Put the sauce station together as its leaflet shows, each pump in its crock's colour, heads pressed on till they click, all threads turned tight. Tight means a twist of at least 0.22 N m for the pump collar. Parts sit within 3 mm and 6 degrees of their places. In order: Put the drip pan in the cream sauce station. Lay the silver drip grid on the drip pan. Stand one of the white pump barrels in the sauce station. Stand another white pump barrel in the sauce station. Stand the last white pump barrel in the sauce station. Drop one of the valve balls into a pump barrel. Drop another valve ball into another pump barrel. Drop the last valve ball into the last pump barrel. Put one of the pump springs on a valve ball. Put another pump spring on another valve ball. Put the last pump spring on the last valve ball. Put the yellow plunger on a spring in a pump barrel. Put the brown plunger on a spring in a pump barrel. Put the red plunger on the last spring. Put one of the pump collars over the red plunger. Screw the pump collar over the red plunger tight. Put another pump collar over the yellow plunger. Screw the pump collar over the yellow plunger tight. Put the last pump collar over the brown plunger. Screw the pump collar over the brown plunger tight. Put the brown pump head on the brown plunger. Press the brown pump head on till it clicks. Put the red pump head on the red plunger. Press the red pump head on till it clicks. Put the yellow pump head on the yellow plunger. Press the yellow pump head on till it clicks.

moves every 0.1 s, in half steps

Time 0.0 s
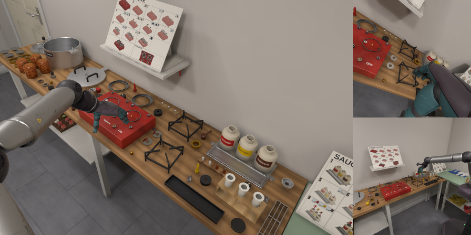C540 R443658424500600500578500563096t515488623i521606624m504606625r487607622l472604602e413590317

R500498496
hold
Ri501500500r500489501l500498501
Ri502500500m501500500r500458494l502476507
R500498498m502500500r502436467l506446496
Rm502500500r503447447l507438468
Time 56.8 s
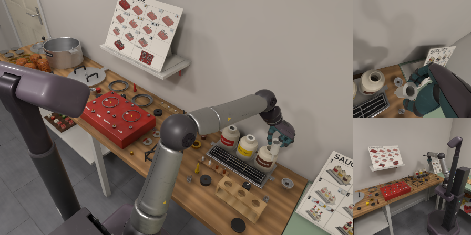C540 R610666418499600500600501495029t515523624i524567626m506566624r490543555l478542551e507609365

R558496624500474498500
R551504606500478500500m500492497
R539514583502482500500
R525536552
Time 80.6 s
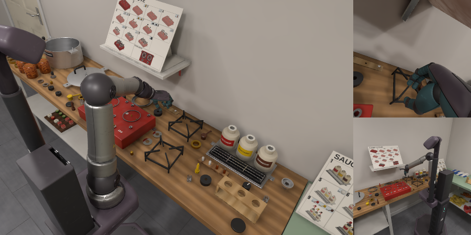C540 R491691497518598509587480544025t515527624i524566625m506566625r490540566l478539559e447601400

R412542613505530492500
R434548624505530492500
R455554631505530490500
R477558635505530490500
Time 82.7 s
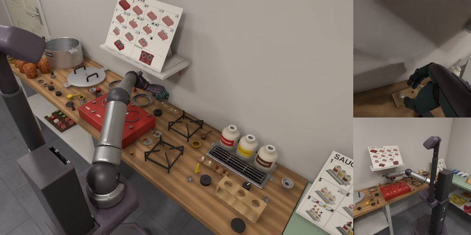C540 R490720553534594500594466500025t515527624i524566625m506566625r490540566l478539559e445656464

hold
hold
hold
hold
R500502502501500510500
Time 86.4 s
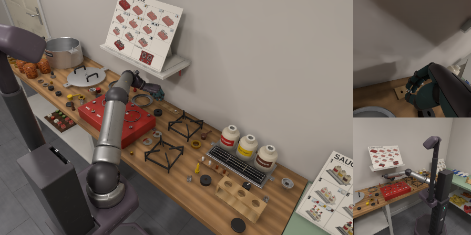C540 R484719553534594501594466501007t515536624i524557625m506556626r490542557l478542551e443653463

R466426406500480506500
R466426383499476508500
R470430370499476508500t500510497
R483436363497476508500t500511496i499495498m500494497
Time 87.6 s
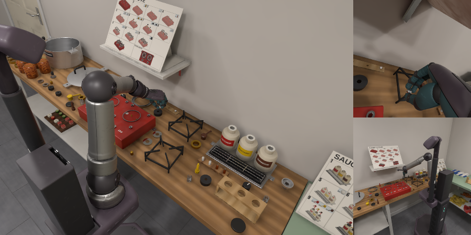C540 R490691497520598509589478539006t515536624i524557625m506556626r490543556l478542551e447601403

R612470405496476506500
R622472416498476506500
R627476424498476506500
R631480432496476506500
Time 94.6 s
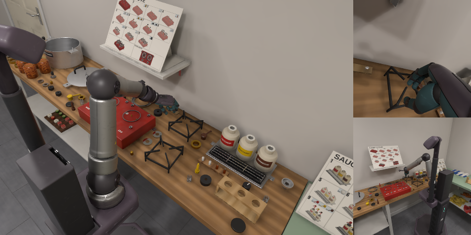C540 R501699500524597507592475528025t515527625i523567625m506567625r490540566l479539560e448604411

R501560634503530490500
R517564633503530490500
R530566626503530490500
R538570621503530490500e519624638
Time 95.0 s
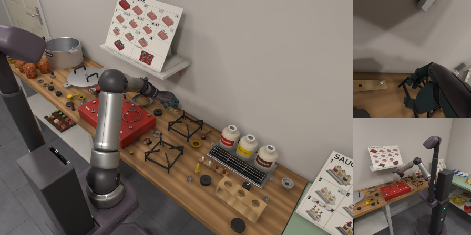C540 R504709521530595503594470513025t515527625i523567625m506567625r490540566l479539560e449618436

R541568601503526492500
R537566577502522494500
R529550548502516494500
R516530525
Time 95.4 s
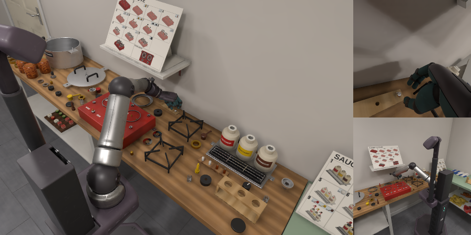C540 R509719533534594500594466501025t515527625i523567625m506567625r490540566l479539560e452635452

hold
hold
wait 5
R502498496
hold
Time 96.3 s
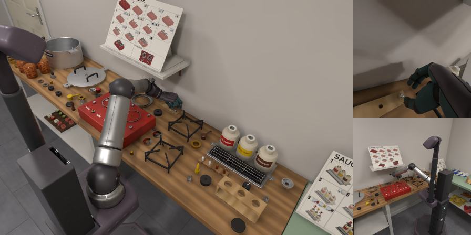C540 R510720534535594500594465500025t515527625i523567625m506567625r490540566l479539560e452638454

hold
R504504500499500510500
R506510502501500522500
R508518505500500534500
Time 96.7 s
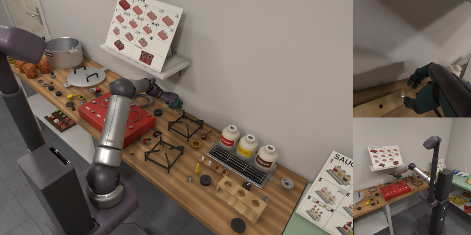C540 R510720534533595500595467500025t515527625i523567625m506567625r490540566l479539560e454638454

R510522503501500540500
R508522503501500542500
R506520500502500538500t500506500i500495500m500495500
R504516498500500530500
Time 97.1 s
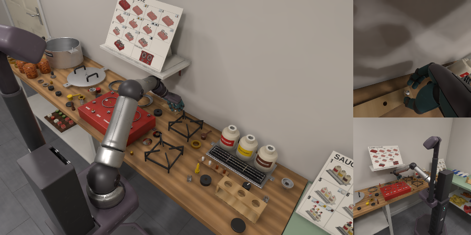C540 R511724535510600500600490500024t515528625i523566625m506566625r490540566l479539560e462639453

R504510498501500522500t500506500i500495500
Rt500506500i500495500m500495500
R502500498t500505500i500495500m500495500
R500500496t500506500i500495500m500495500
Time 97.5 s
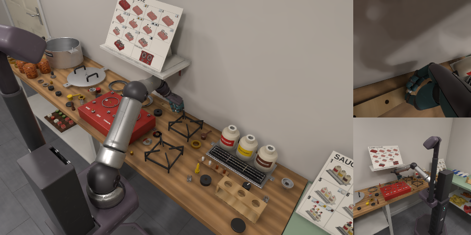C540 R511726535500600500600500500010t515535625i523560626m506559625r490540566l479539560e466639452

Rt500501500i500498500m500495500
Rt500505498i500498499m500499499l500500499
Rt501509496i499496498m500498498r500500498l500501498
Rt501514495i499494498m500496497r500500497l500500497
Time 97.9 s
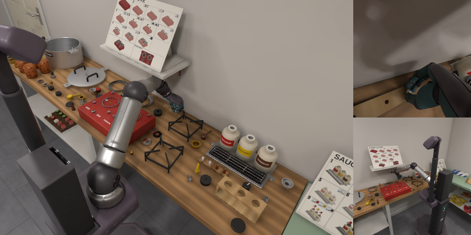C540 R511726535500600500600500500008t515535625i524559626m506558626r490540566l479539560e466639452

Rl501500497
Rt501511497r500500497l501500497
R500496498500500496500r500500497
R498492498501500490500i499493498l500500498
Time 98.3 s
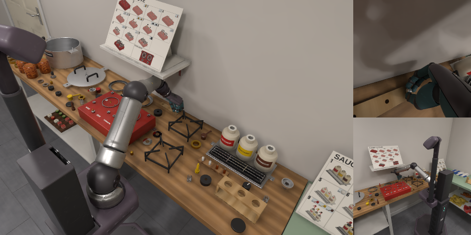C540 R511726535500600500600500500007t515537624i524559626m506558625r490540562l479539556e466639452

R494486498501500480500r500500497l500500498
R488478497500500472500
R480474497500500464500r500501497l500501498
R472472496499500460500
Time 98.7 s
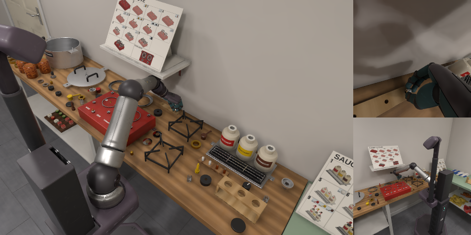C540 R510724535513599500599487500006t515537624i525559626m506557624r491540559l479540553e460638453

R470474498501500460500
R470478498500500466500t502511496i498493497r499501499l500501499
R480484499502500476500
hold
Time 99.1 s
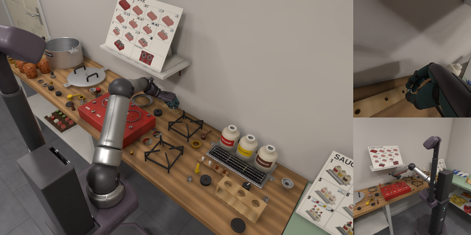C540 R506720535532595500595468500006t515537624i524559625m506557624r490541557l479541552e450638454

Rr500501499l500501499
hold
hold
R491476481500498502500r500502499
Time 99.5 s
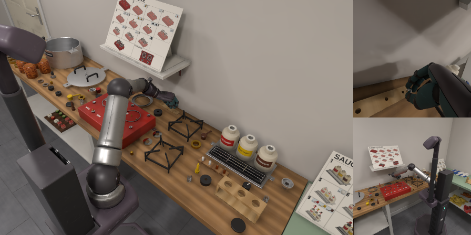C540 R505720535534594500594466500006t515538624i524559625m506557624r490542556l478542551e449638455

R483454461500494504500
R471432428500490506500e495410429
R464424401500488506500e492392405
R466424380499488508500
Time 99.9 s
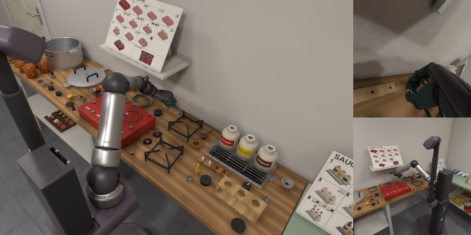C540 R501710525532595502595468505006t515538624i524559625m506557624r490543556l478542551e448627446

R473428366499486508500
R485434359497486508500
R499438356497486510500
R518442355497486510500
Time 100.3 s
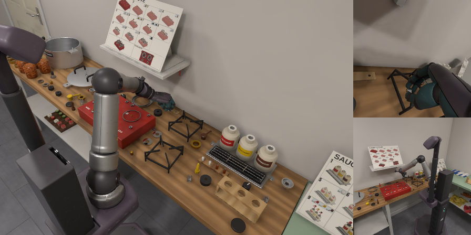C540 R499700503527596504595473512006t515538624i524559625m506557624r490543556l478542551e447610425

R535444358497486510500
R555448363497486508500
R573452370497486508500
R590458380499486508500
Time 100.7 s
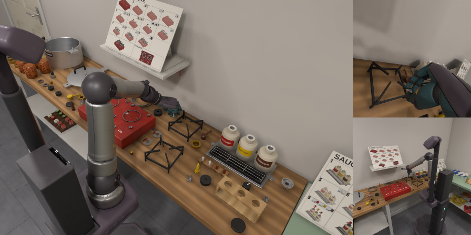C540 R506693485523597505595477519006t515538624i524559625m506557624r490543556l478542551e447601402

R604462389497486508500
R617466399497486508500
R624470410497486508500
R633474423499486508500
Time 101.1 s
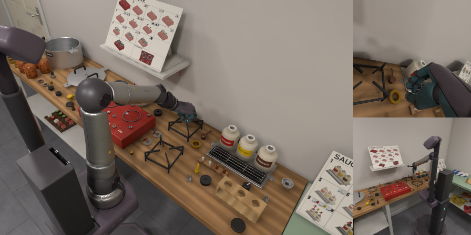C540 R523687469518598505595482527006t515538624i524559625m506557624r490543556l478542551e446599391

R639478429500486506500
R644482437498486506500
R648484442498486506500
R650486448498486506500
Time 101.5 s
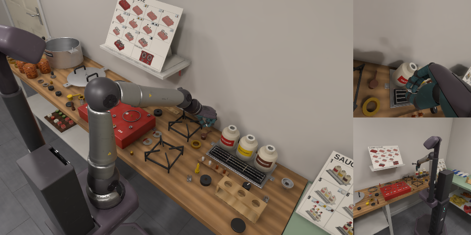C540 R548684458512599505593487535006t515538624i524559625m506557624r490543556l478542551e452600393

R650488450498484506500
R651492454498484506500
R651494456498484506500
R651498458498484506500
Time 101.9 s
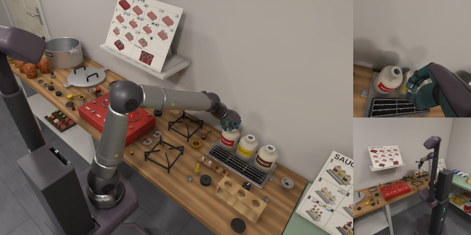C540 R568683452509600504590491542006t515538624i524559625m506557624r490543556l478542551e468603396

R651500458498484506500t503510497i498492497m500497499
R649504458498486506500
R649506458498486506500
R647512456498486506500
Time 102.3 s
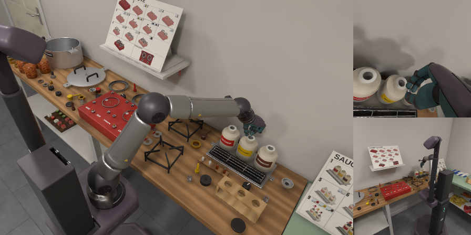C540 R595684445504600502587496550006t516537624i524559625m506557624r490543556l478542551e488613395

R645516455498486506500
R631524453496486506500
R609532453498488504500
R572542465498492502500
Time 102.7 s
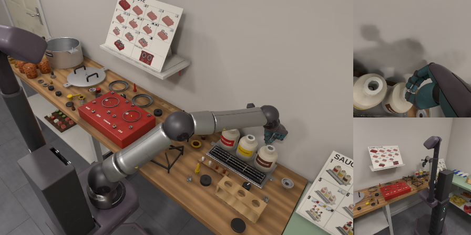C540 R616689438500600500583500556006t516537624i524559625m506557624r490543556l478542551e508630394

R540546477
R515536491
hold
hold
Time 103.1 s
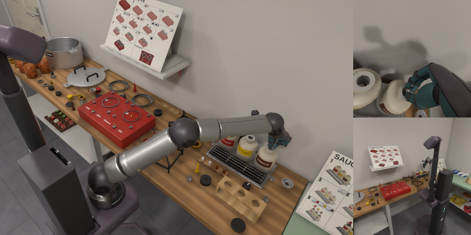C540 R619694437500600500582500557006t516537624i524559625m506557624r490543556l478542551e513636393

hold
hold
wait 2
R498498500500498500500t501511496m500498499
R496498500
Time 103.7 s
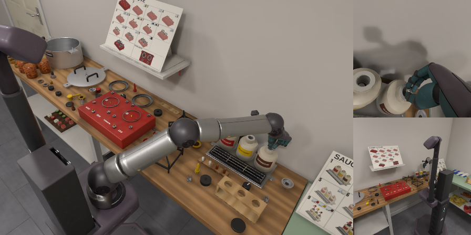C540 R619694437500600500582500557006t516537624i524559625m506557624r490543556l478542551e514636393

hold
R494496500500500500500
hold
hold
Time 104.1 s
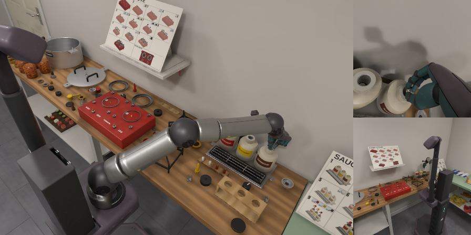C540 R619694437500600500582500558006t515537624i524558625m507557624r490543556l478542551e513636393

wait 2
Rt501505499i499496499m500499500
R498498500t501500500i500499500m500499500
Rt500498500i500502500m500502500
Rt500496500i500504500m500505500
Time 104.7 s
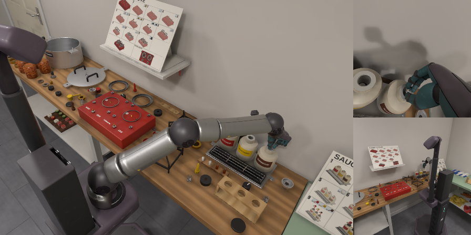C540 R619694437500600500582500557007t516536624i524559625m507557625r490543556l478542551e513636393

Rt500494500i500505500m500506500r500499502l500499501
Rt500494500m500505500r500496504l500500503
Rt500496500r500499505l500499503
Rm500502501r500499503l501498506
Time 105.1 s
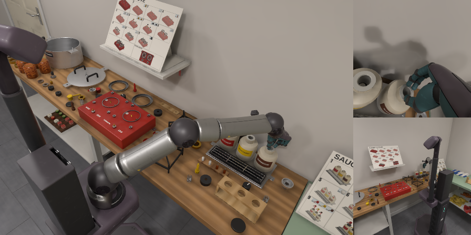C540 R619694437500600500582500557019t515530624i524564625m507563625r490541559l478541553e513636393

Rr500500506
R496494500t500494500i500506500m500506501l500500503
R492474497500494500500m500506500r500499504l500500502
R480450495500488500500r500500502
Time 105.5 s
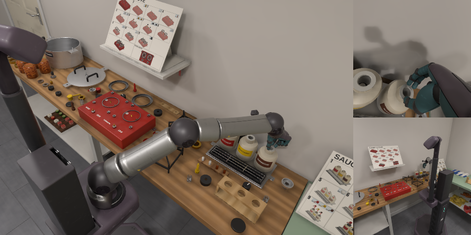C540 R619694437500600500582500558025t515527624i524566625m507567626r490540565l478540558e513636393

R451430487500478500500
R417422479500470500500t500499500
R386432472500462500500l501500501
R366446467500460500500e411408428
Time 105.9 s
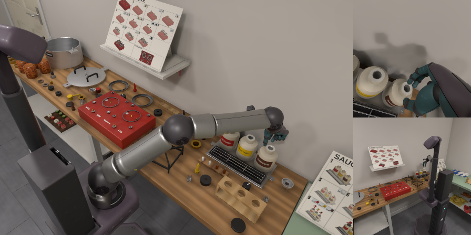C540 R609683434500600500573500569032t515524624i524570625m507570625r490540566l479539559e506626387

R356466464500458500500e405416428
R352480464500458500500
R350492464500456500500
R348502464500456502500
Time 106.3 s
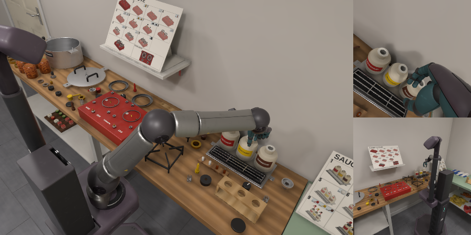C540 R587678428501600500555500583032t515524624i524570625m507570625r490540566l479539560e491614376

R348512464500456502500
R350520464500458502500
R354532464500458502500
R356540464502458502500
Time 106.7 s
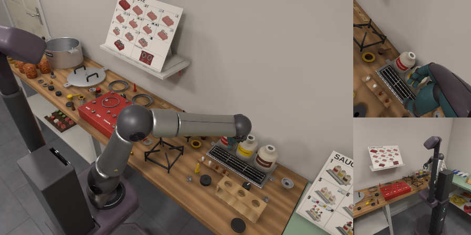C540 R564681422501600500535500594032t515524624i524570625m507570625r490540566l479539560e476606371

R360554465502458502500
R366564465502458502500
R374580468500458502500
R386594470500458502500
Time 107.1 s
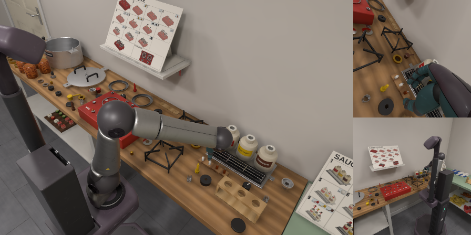C540 R543690417500600500513500599032t515524624i524570625m507570625r490540566l479539560e465603370

R405610476500458502500
R425618481500458500500
R451610487500464500500
R470592492500472500500
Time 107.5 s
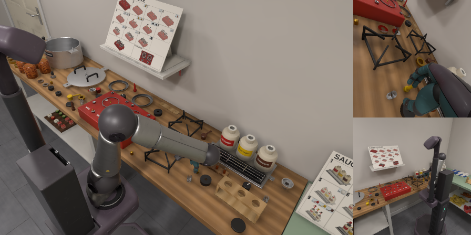C540 R530708414500600500490500600032t515524624i524570625m507570625r490540566l479539560e468604366

R486560497500482500500
hold
hold
hold
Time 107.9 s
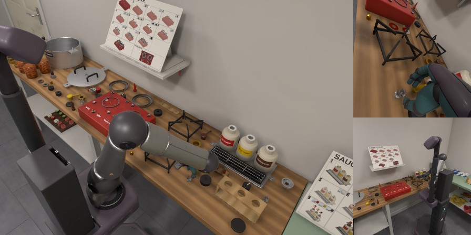C540 R528716413500600500482500598032t515524624i524570625m507570625r490540566l479539560e474607364

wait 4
R500500498
hold
hold
R496508498
R492518495
R490528495
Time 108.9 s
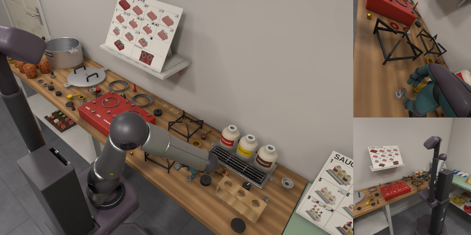C540 R528716413500600500482500598032t515524624i524570625m507570625r490540566l479539560e475607363

R492532495
R494528498
R496522500t500505500i500495500m500495500
hold
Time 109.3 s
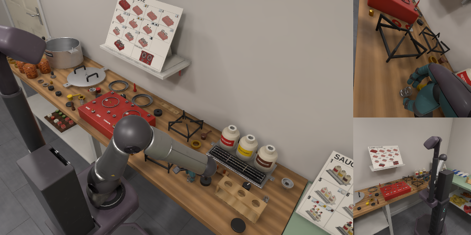C540 R527721412500600500482500598030t515524624i524569625m507570625r490540566l479539560e477609362

R498506500i500495500m500495500
Rt500504500i500494500m500495500
Rt500504500i500495500m500495500
Ri499494500m500495500
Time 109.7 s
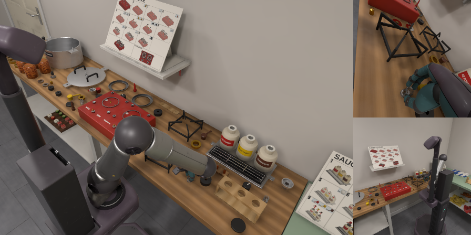C540 R527722413500600500482500598018t515530624i524562626m507563625r490540566l479539560e478609362

Rt500499500i499499500m500495500
Rm500494500
Rt500504499i500497499m500499499
Rt501510498i500495499m500499499r500500498l500500499
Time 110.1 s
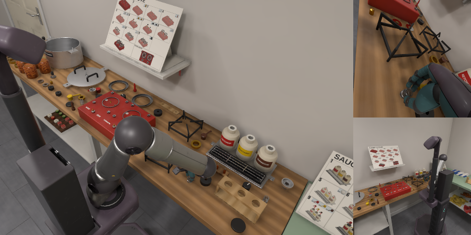C540 R527722413500600500482500598017t515528625i523561626m507558626r490540566l479539560e478609362

Rr500500497l500500497
R498496500t501510498i499495499m499497499
R500472500500506500500m499496498r500500497
R504442504500512500500i499494498r500500497l501500498
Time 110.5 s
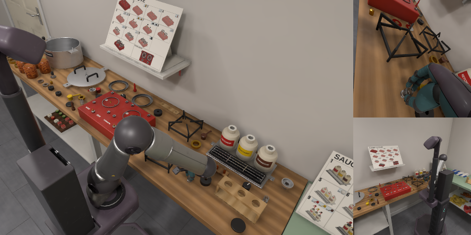C540 R527722413500600500483500599014t515531624i524560626m506560626r490540563l479540557e477608362

R515408515500522500500l501500498
R528386530500530500500r500500497l501501498
R547380551500536500500t501509497r500500497l500500498
R562388568500538500500t501510497i498494498l500500498
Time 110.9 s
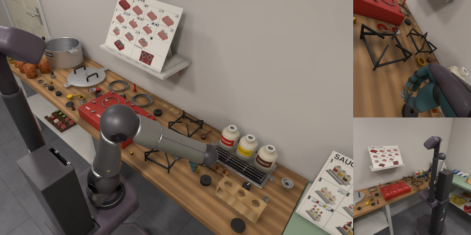C540 R531706416500600500497500600014t515531624i524560626m506559625r491540560l479540554e467603368

R577404581500540500500r499501497l500500498
R586418592500540500500i498493498l500501498
R594434598502540500500t501512497
R597444603502540500500r500501499l500501499
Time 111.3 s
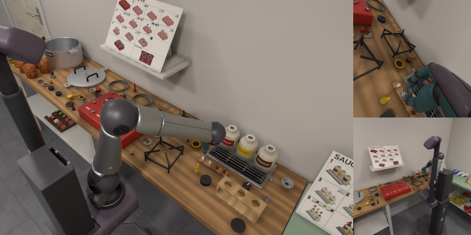C540 R544692430500600499518501598014t515531624i524560626m506559625r490541557l479541552e468603373

R601456605502542500500i499492497r500502499l500501499
R603464607500542498500m500496498
R603474609500542498500
R603482611500542498500
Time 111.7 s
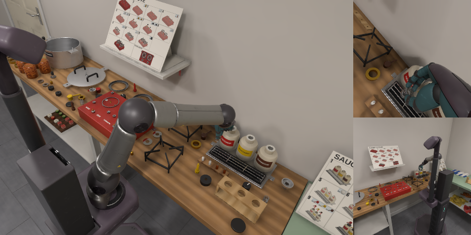C540 R558686444499600500537501593014t514531624i524560626m506559625r490543556l478542551e479607379

R603490609500540498500
R599498605500540498500
R584508590500534498500
R566514570500528498500
